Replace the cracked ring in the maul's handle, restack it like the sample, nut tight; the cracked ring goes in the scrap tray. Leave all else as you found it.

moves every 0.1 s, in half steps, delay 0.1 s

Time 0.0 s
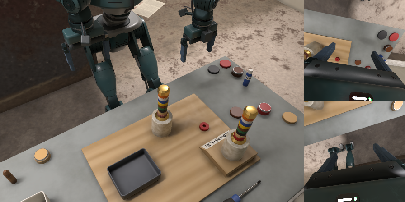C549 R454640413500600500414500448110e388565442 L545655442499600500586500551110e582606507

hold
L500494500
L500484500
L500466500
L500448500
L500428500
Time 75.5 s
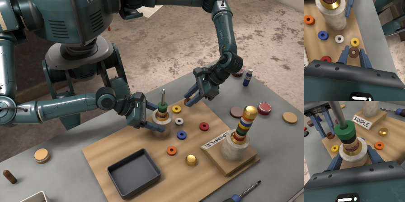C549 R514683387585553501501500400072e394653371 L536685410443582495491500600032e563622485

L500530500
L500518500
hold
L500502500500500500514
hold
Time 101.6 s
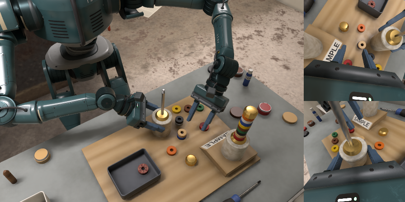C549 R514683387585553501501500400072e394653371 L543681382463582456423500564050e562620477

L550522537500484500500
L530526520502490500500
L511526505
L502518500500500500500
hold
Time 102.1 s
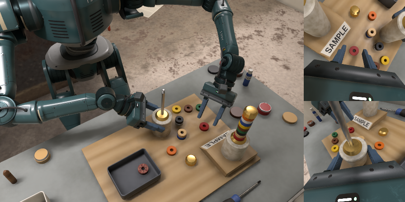C549 R514683387585553501501500400072e394653371 L552687388468582453417500556050e563620486

L500500500
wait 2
L496506498500500500496
L493512495
L491522495e500502486
L492526497e500502486
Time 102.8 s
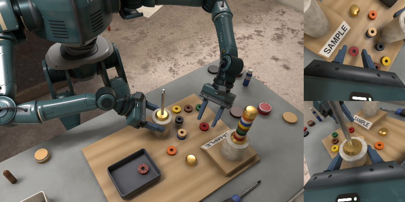C549 R514683387585553501501500400072e394653371 L552688388468582453417500556046e563621485

L496524499
L500520500
hold
hold
hold
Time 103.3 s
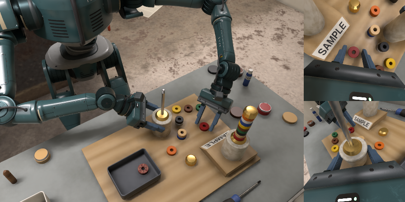C549 R514683387585553501501500400072e394653371 L551693387468582453417500556046e563622483

L500500500500500500460
L500500500500500500460
L500500500500500500460
hold
hold
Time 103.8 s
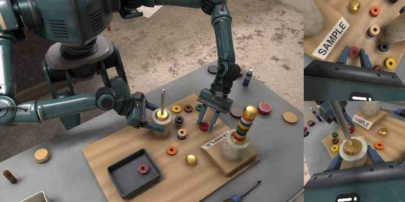C549 R514683387585553501501500400072e394653371 L551693387468582453417500556033e563622483

hold
L500488500
L498472500
L496450499500504500500
L490432499500510500500
L478426499500520500500
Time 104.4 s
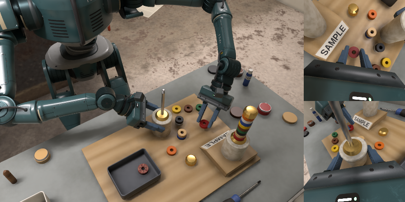C549 R514683387585553501501500400072e394653371 L550688387467582453418500557033e563620485

L470430500500530500500
L464430499500538502500
L462430499502538502500
L462430499502536500500
Re500500498 L464428499500538500500e498476467
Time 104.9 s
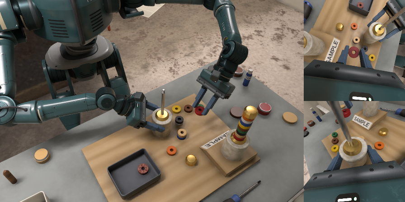C549 R514683387585553501501500400072e394653371 L542668387455582464437500578033e563616482

L464430501500538500500
L464432501500536500500
L464430499500538500500
L464432499500538500500
L462440501502536500500
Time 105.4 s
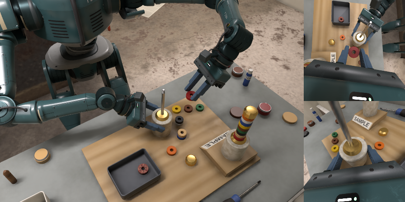C549 R514683387585553501501500400072e394653371 L533650387447582479464500593033e562611472

L458452501502536500500
L446462499500536502500
L438476498500536500500
L438490498500534500500e483486456
L444502497500530500500
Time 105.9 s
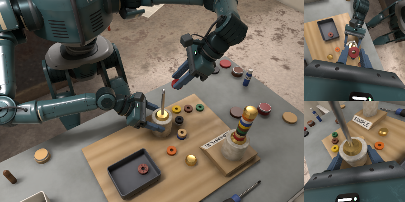C549 R514683387585553501501500400072e394653371 L519636387443582501502500600033e559606460

L464514499500518502500
L482520500
L496516499
hold
hold
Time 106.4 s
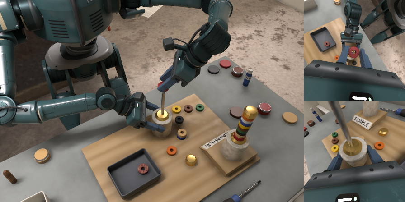C549 R514683387585553501501500400072e394653371 L510639387443582510517500599033e557607454

hold
L500502500
L500506498500500498500
L502508498
L500510498
L500510500
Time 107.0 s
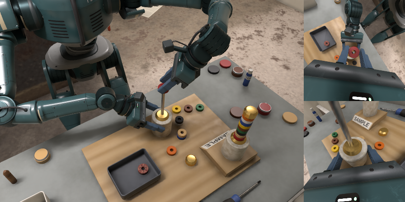C549 R514683387585553501501500400072e394653371 L510640387444582510517500599033e557607454

L500510500
L500510500
L500510500
L500510500
L500508500
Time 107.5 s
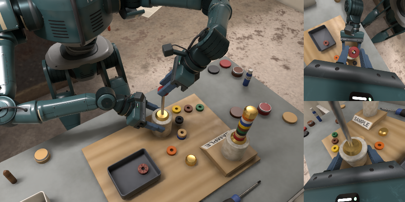C549 R514683387585553501501500400072e394653371 L510643387444582510517500599033e557608454

L500506500
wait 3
L502502498
hold
L502502500
L500500502
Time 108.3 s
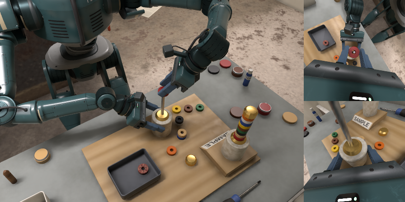C549 R514683387585553501501500400072e394653371 L510644387444582510517500599033e557608454

L498500500
hold
L498500498
L500500498
hold
L500500500
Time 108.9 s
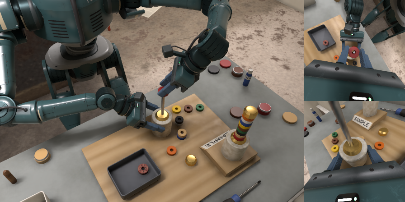C549 R514683387585553501501500400072e394653371 L510644387444582510517500599033e557608454

hold
hold
hold
L500502500
L500506500
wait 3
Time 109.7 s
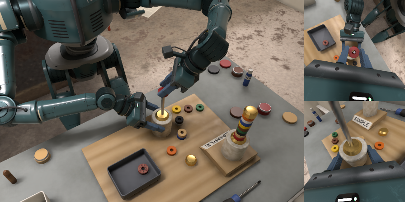C549 R514683387585553501501500400072e394653371 L510645387444582510517500599033e557609454

L500510500
L500524500
L500546500
L500564498
L500576500
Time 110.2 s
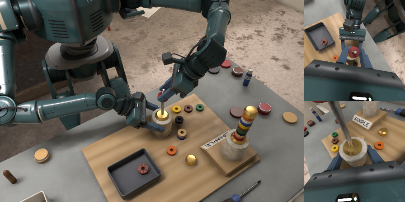C549 R514683387585553501501500400072e394653371 L510652387444582510517500599033e557611455

L500578500e500524498
L500564500
L500548500
L500532500
L502518498
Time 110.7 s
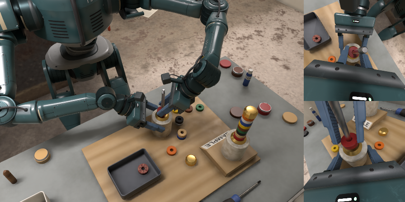C549 R514683387584554501501500400072e394653371 L510669387444582510516500599033e557618455

hold
L500502500500500500513
hold
hold
hold
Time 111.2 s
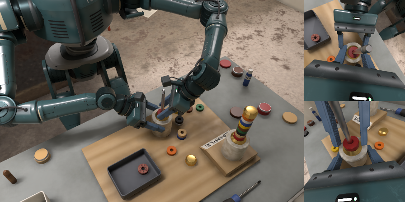C549 R514683387585553501501500400072e394653371 L510670387444582510516500599046e557619455

hold
hold
L504490499500500500504
L510478497
L531472496
L549474492
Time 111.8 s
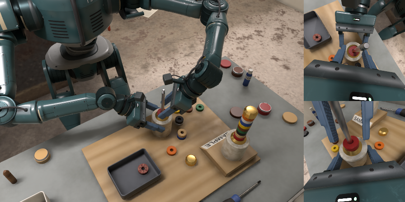C549 R514683387585553501501500400072e394653371 L511668386444582510516500599050e557618455

L556490487500494500500
L553510482500486500500
L545538480500478500500
L537558478500470500500
L525568481500472500500
